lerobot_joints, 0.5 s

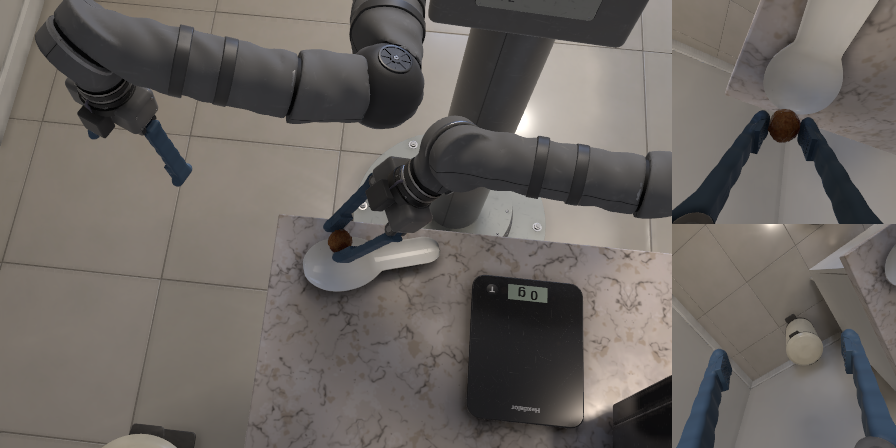R joints 101 -11 76 93 28 134 66, 454 -516 229, 0 0 -100, 36 93 0, 124. L joints 91 4 -95 99 -129 62 -159, 481 -234 82, 27 -56 -78, 90 43 1, 34. Camera 899 -172 1183, -37 -6 -93, -17 99 0
{"right_j1.pos": 101.4, "right_j2.pos": -11.0, "right_j3.pos": 75.5, "right_j4.pos": 93.0, "right_j5.pos": 27.8, "right_j6.pos": 134.0, "right_j7.pos": 66.1, "right_grip.pos": 100, "left_j1.pos": 91.1, "left_j2.pos": 4.4, "left_j3.pos": -95.0, "left_j4.pos": 98.8, "left_j5.pos": -129.2, "left_j6.pos": 61.8, "left_j7.pos": -158.6, "left_grip.pos": 27}

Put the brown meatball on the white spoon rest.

{"right_j1.pos": 101.4, "right_j2.pos": -11.0, "right_j3.pos": 75.5, "right_j4.pos": 93.0, "right_j5.pos": 27.9, "right_j6.pos": 134.0, "right_j7.pos": 66.1, "right_grip.pos": 100, "left_j1.pos": 90.9, "left_j2.pos": 4.7, "left_j3.pos": -95.6, "left_j4.pos": 99.5, "left_j5.pos": -127.8, "left_j6.pos": 60.7, "left_j7.pos": -160.2, "left_grip.pos": 24}
